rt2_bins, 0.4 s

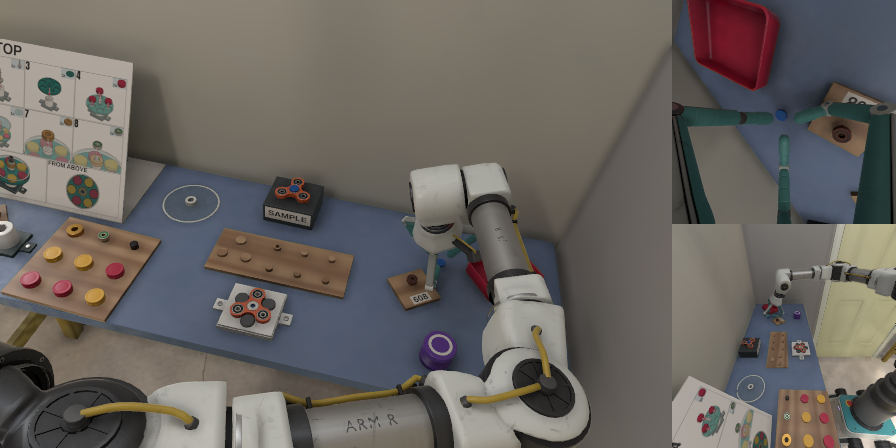R 685 -468 814, 39 -17 -91, -42 85 -33, 30, tips 0 -22 167, 19 10 168, -18 11 167. Base. Camera -39 -403 1573, 70 15 -70, 28 -96 8

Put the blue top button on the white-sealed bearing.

0 135 125 109 147 176 130 211 128 128 128 128 128 128 128 128 128 128 128 128
